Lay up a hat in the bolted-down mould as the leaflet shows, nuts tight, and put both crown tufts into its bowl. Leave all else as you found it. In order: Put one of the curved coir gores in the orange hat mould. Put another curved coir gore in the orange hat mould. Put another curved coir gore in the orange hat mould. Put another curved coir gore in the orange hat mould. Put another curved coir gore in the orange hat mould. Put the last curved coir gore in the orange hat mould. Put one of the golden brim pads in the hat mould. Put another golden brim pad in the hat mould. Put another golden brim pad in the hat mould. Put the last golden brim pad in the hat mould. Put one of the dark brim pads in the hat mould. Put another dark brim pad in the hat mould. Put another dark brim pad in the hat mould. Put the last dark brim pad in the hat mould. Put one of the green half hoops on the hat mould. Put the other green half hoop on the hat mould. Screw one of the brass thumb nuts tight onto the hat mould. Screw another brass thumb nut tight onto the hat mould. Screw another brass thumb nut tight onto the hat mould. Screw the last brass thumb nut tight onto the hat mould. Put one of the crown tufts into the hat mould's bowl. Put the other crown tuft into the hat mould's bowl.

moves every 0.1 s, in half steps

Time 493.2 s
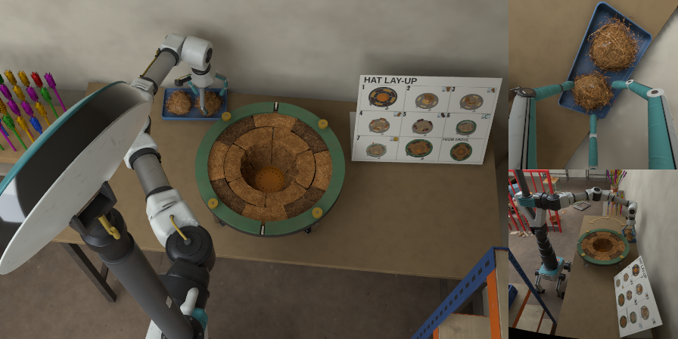C562 R447930542501599512509488599086t500451700i543524700m457525699e409838453

R500526496
R502522496e517518507
R502514496
R502506496
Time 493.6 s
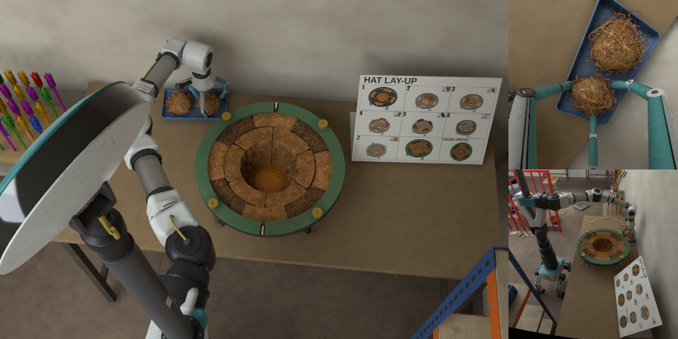C562 R447934542501599512509488599086t500451700i543524700m457525699e410840453

hold
Rt500503500i498499500m502499500
Rt500508500i493496500m507496500
Rt500512500i490494500m510494500
Rt500512500i490494500m510494500
